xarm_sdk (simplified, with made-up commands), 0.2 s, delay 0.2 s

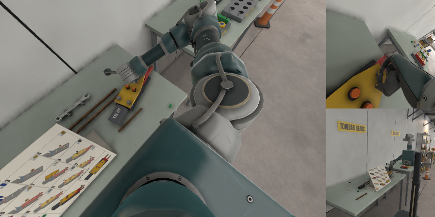R 479 -268 53, 3 -4 -100, 59 -81 5, 5, tips 17 33 106, 19 60 108, 7 45 63, -10 43 56, -22 42 51. Base. Head -49 69. Camera 90 -47 639, 23 -27 -93, -76 -65 0
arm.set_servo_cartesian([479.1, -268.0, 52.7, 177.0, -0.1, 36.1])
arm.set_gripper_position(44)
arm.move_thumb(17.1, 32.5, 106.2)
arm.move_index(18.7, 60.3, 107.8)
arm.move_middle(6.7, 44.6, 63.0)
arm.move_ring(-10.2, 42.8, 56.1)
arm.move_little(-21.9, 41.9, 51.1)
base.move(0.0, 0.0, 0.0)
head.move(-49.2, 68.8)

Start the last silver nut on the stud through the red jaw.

arm.set_servo_cartesian([477.6, -267.8, 53.0, 176.8, 0.0, 16.5])
arm.set_gripper_position(0)
arm.move_thumb(17.9, 36.5, 104.2)
arm.move_index(19.8, 53.3, 103.8)
arm.move_middle(6.8, 44.7, 63.0)
arm.move_ring(-10.5, 42.3, 55.6)
arm.move_little(-21.2, 41.1, 51.7)
